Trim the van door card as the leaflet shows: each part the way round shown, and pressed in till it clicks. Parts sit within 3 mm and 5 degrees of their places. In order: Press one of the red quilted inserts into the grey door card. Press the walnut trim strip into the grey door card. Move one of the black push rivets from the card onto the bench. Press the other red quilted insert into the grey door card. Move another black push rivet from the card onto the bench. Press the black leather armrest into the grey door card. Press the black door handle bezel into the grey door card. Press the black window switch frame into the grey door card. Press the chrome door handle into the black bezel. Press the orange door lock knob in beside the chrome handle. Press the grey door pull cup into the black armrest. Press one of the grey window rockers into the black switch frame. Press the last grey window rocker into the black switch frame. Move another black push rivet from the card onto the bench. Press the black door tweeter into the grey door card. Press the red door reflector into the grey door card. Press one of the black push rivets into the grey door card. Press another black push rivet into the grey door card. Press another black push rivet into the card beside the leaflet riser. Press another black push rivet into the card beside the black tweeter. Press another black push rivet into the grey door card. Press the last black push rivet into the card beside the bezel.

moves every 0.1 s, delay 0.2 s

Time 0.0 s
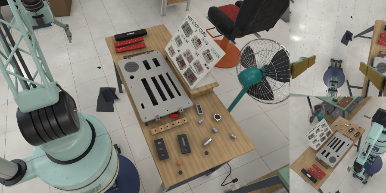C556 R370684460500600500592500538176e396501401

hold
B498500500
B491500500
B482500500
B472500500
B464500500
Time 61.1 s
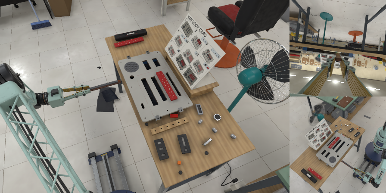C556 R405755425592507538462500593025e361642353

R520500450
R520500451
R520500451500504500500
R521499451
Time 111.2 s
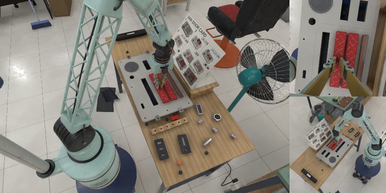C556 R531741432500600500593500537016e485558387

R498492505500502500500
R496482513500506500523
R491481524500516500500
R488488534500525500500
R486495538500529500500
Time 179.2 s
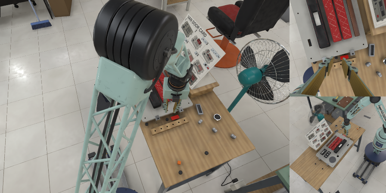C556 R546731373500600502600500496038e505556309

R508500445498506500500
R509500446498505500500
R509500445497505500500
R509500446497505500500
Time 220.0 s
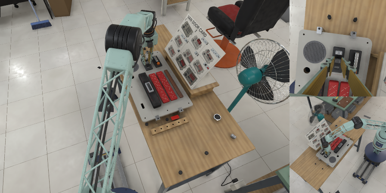C556 R510741487500600500593500537029e488613380

hold
R500500500
hold
hold
hold
R500500500
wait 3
R500500500500500500515
R500500500500500500513
hold
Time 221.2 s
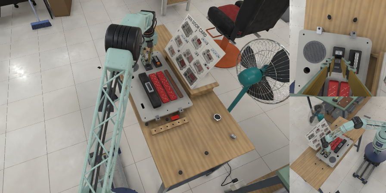C556 R510741487500600500593500537029e488613379

hold
hold
hold
R500498500
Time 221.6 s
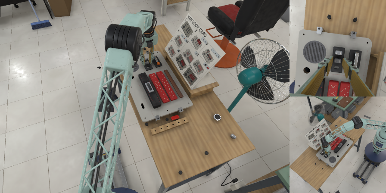C556 R510741487500600500593500537042e488613379

R502487498
R505477493500500500508
R514476477500503500500
R523484461500506500500
R529491453500507500500
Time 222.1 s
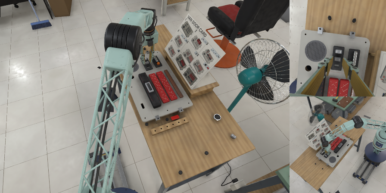C556 R511734485500600500593500536044e489606375

R529495452499508501500
R529499452498509501500
R529499452498509500500
R529499452498509500500
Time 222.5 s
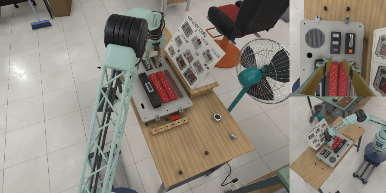C556 R523731465500600501597500525050e496591361

R530499452498510500500
R531500452498510500500
R531499453498510499500
R533500455498511499500
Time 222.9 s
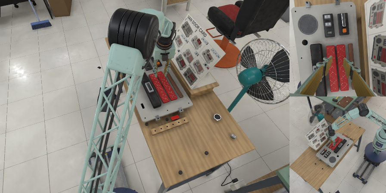C556 R537731444500600501599500511050e503581348

R534500455498511500500
R535500456498511500500
R536499457498511500500
R537499458498511499500
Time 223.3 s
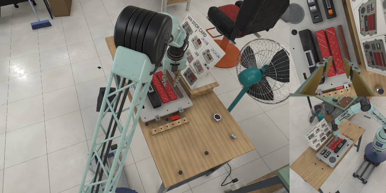C556 R551731424499600502600501494050e510574337

R538500458498511499500
R538500459498512499500
R540501460498512499500
R541500462498511499500
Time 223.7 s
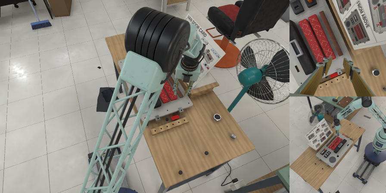C556 R567730405500600501597501477050e519571327

R543499462498511499500
R543500463498511499500
R543500464499511499500
R545500466499510499500
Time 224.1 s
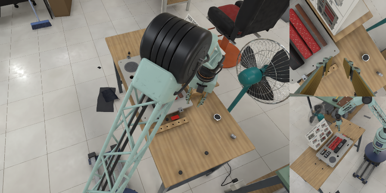C556 R585730389499600501592501461050e528570318

R546499466498510499500
R546500467498510499500
R547500468499509498500
R547501468499509498500
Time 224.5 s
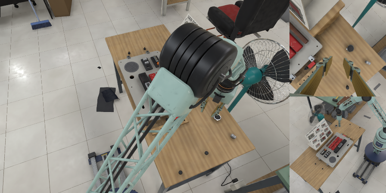C556 R605730374499600500585501447050e539572311

R546501468499509499500
R546505468499508499500
R544510470499507498500
R536518476499506498500
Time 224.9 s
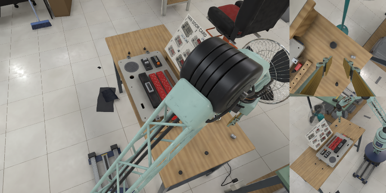C556 R625730359499600501576501435050e551576304

R527523482499504498500
R515524491
R504519497
R500510501
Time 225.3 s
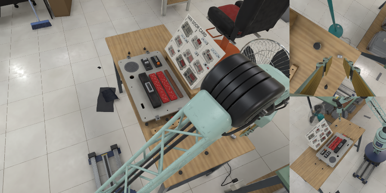C556 R640739350498600500571501430050e561583302

R500503501
hold
hold
hold
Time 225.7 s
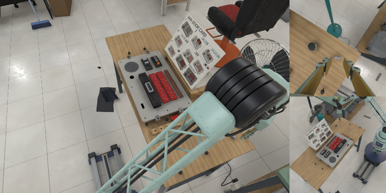C556 R640742349500600500571500430050e561584303

hold
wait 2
R500510501
R500520502
R501524502
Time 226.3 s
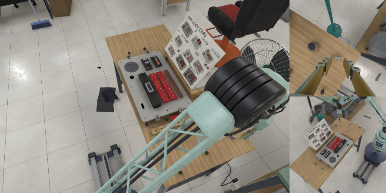C556 R640743349500600500571500430050e561584303

R500519500
R500513500
R500508500
R499504500
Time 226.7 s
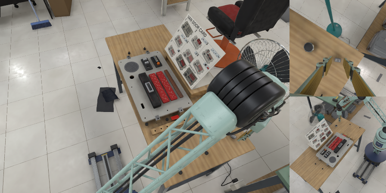C556 R640752350500600499571500430050e565589305

hold
hold
hold
R500501500500500500467
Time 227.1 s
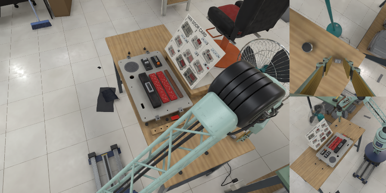C556 R640753350500600500571500430050e565589305

hold
hold
hold
hold
hold
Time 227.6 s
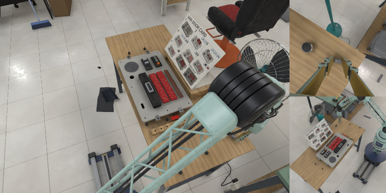C556 R640753350500600500571500430029e565589306

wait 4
R500486500
R498472502
R489461508500499500500
R481460516500497501500
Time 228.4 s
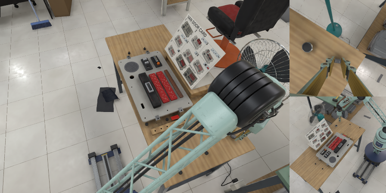C556 R640750350500600500571500430029e563586304

R471465524499495501500
R465474530499493501500
R460485534499492501500
R459490534500491501500
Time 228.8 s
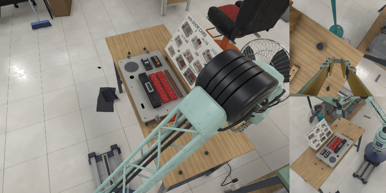C556 R630734358501600500575499434029e550577306

R458495535500491502500
R457498535501490502500
R458499536501490502500
R458499536501490502500
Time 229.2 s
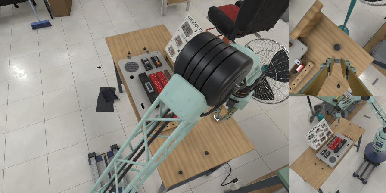C556 R612730373501600499583498445029e539573313

R459501536501489502500
R459501537501488501500
R460500537501489501500
R460500538501489501500
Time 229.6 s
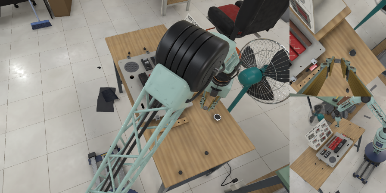C556 R594730389501600499591499459029e529572321

R461501538501488502500
R461501539501488502500
R462501539501488501500
R463500540501489501500
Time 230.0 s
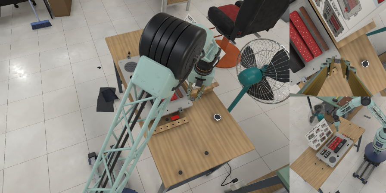C556 R576730405501600499597499476029e520574330

R463501540501489501500
R464501541501488501500
R464501541502488501500
R464500542502489501500
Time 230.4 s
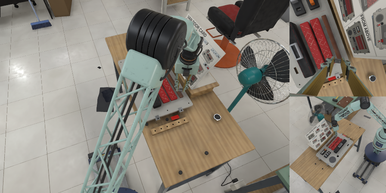C556 R560730422501600498600499493029e512578340

R465501542502489501500
R466501542501490501500
R466501543501490501500
R466501543501490501500
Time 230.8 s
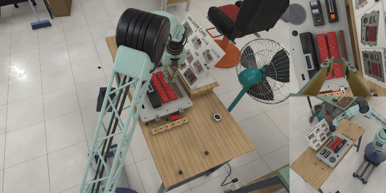C556 R542730443501600498599499512029e504583351

R467501543502490501500
R467501544502491501500
R467501543502492501500
R468502543502492500500
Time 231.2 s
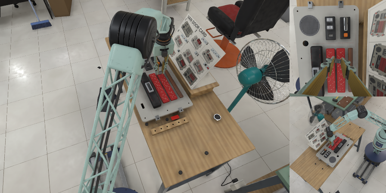C556 R529730459500600498597500526029e497593362

R472507538502493500500
R477512530502495501500
R488516518502498501500
R496516507
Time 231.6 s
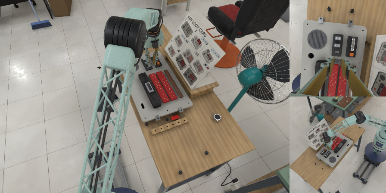C556 R515732476501600498593500536029e490603373

R501511501
hold
hold
hold
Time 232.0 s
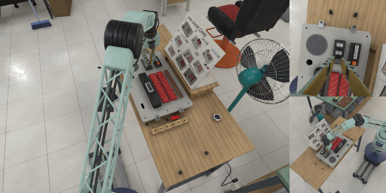C556 R513737479500600499593500537029e490605374

hold
R500502499
R500503499
R500505499
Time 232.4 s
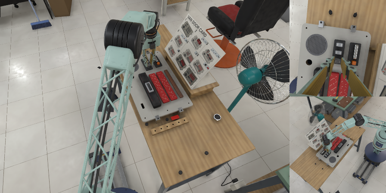C556 R513737479500600500593500537029e490605374

R500505499
R500506500
R500505500
R500507500
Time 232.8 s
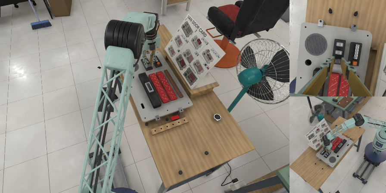C556 R513739479500600500593500537029e490606374

R500506500
hold
hold
R500500500
